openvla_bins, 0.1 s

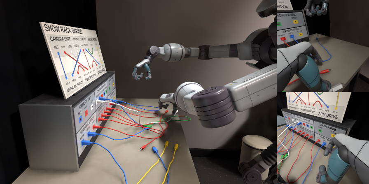R 29 -82 1338, 12 97 -21, -96 7 -25, 21, tips 24 29 134, 25 87 135, 9 54 93. L 193 114 1273, 8 72 69, 87 28 -40, 47, tips 22 -11 153, 21 -104 155, 9 -54 92. Base. Camera 1275, -1 -96 -26

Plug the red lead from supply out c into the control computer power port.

128 128 128 128 128 128 46 128 128 128 128 128 128 128 128 128 128 128 128 128 128 128 110 128 128 128 128 128 128 128 128 128 128 128 128
